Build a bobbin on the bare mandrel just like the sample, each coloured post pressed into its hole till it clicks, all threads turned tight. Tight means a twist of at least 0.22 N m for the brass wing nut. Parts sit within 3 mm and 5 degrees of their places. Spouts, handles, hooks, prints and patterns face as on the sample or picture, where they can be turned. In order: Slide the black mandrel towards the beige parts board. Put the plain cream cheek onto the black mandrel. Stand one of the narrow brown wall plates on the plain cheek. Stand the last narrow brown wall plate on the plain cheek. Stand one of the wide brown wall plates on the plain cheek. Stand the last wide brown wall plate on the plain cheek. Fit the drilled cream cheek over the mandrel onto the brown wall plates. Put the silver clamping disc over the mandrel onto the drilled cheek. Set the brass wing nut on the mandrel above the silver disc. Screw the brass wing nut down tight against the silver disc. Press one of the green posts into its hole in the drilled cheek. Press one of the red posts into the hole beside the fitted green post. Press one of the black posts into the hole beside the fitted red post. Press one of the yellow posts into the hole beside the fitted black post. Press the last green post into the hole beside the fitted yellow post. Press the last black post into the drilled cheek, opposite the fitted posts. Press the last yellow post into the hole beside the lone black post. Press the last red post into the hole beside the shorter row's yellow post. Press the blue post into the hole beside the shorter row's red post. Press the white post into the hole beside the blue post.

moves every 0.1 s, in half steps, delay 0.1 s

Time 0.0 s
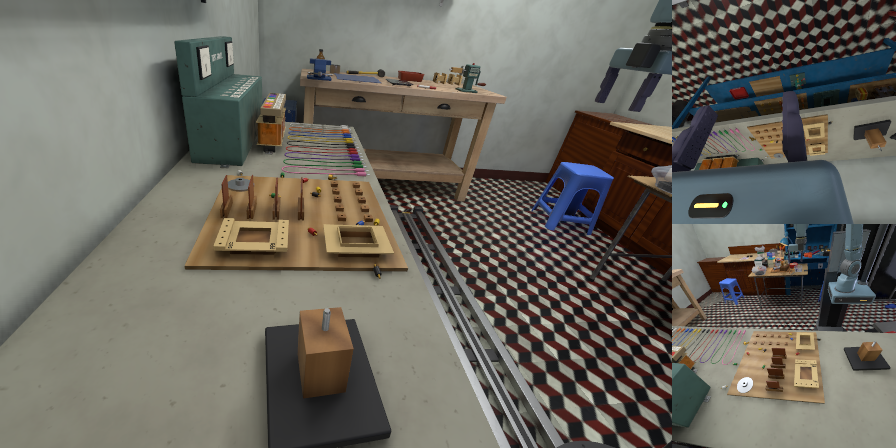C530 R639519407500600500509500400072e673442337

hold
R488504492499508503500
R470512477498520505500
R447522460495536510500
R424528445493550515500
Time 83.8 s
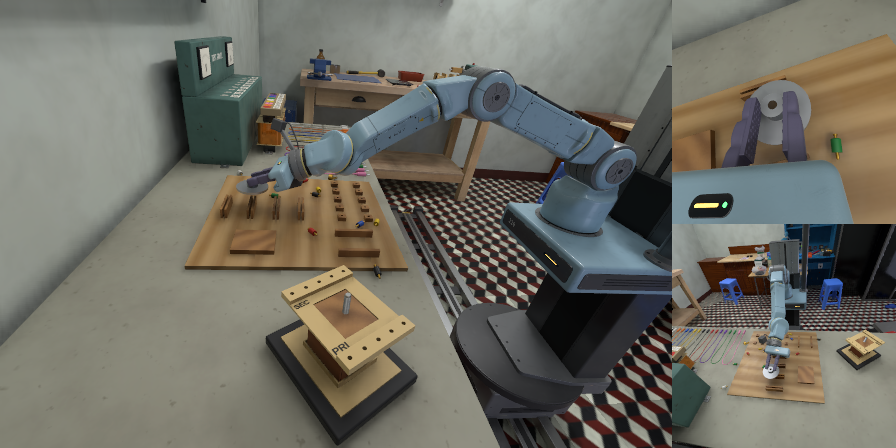C530 R461574416407538502503501600023e579521432

R556472385500484500500
R556472387500486500500
R554474388500486500500e533466451
R554474386500484500500
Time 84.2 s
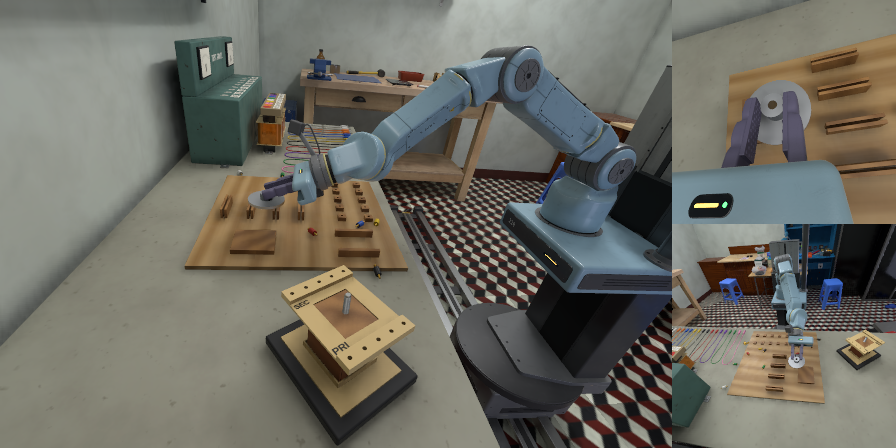C530 R474568390408537491491501600023e586511425

R556474385500484500500
R555474390500484500500
R556472387500484500500
R554472388500484500500
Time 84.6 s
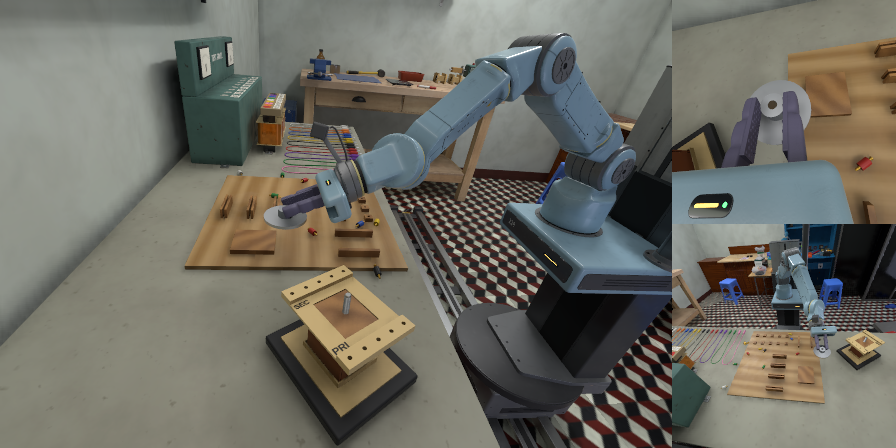C530 R486562365409537480479501598023e592505415

R554472388500484500500
R556474387500484500500
R555474390500484500500
R553474391500486500500
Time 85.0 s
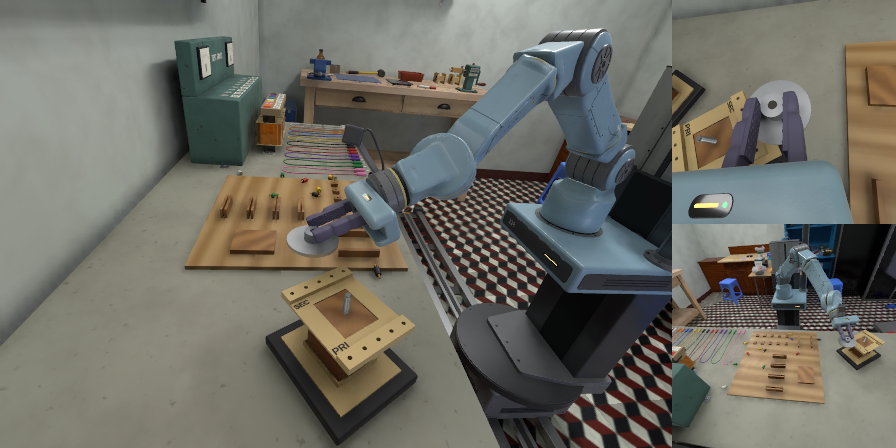C530 R498556340413537469467501594023e600503404

R545480409500488500500
R534490430500490500500
R521504458500494500500e512512474
R509522479500496500500
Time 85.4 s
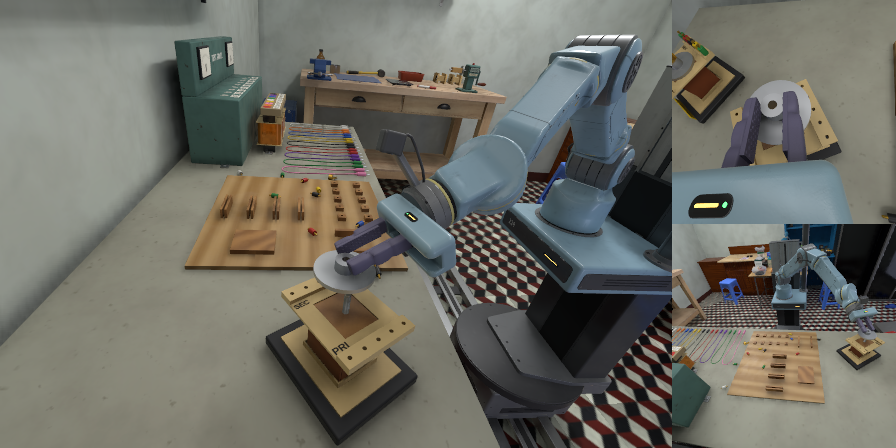C530 R507553322415538462459501591023e605504395

R502522495
R498512501
hold
hold
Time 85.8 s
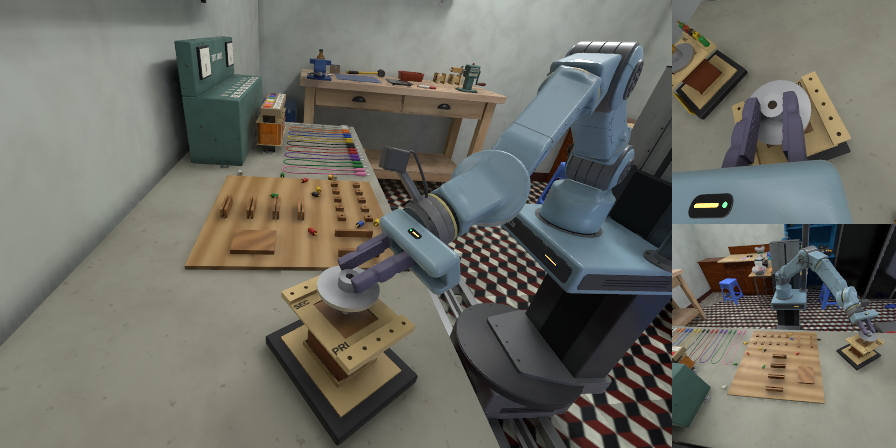C530 R508557320416538461458501591023e605506393

R501500502
R501502502
R500504500
R500508500501500497500
R502508499
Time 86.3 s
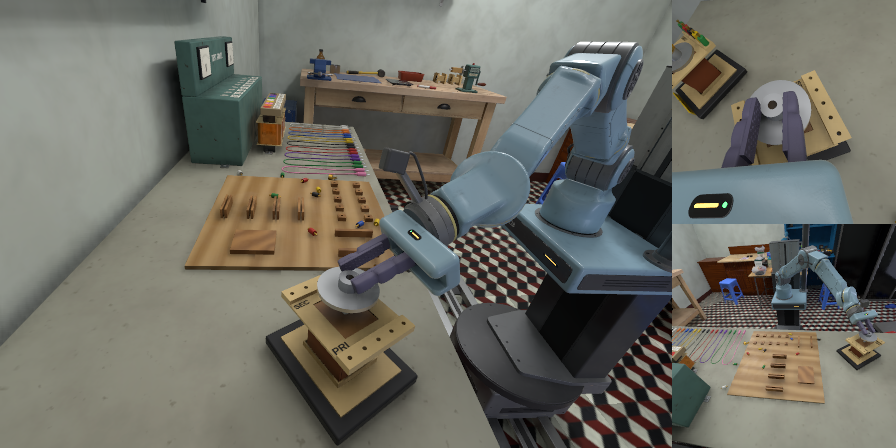C530 R508557321416538461458501591023e605506393

R502508499
R500510500
R500512500
R500510500
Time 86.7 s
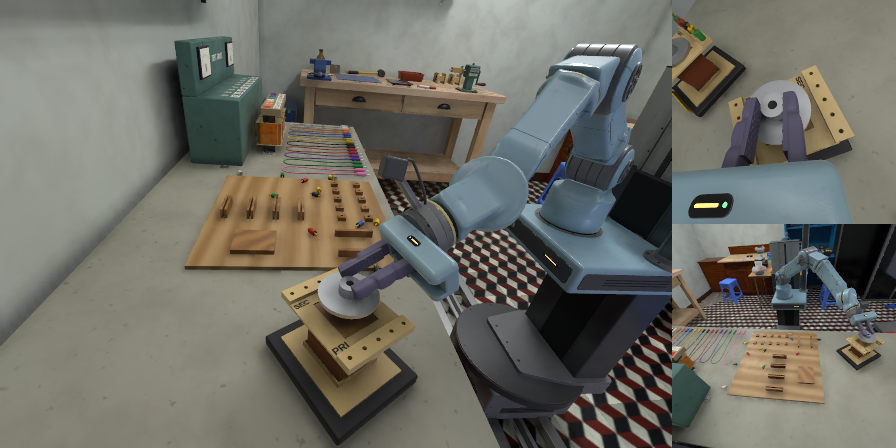C530 R508559321416539461458501591023e605507392

R500510500
R500510500
R500512500
R500512500
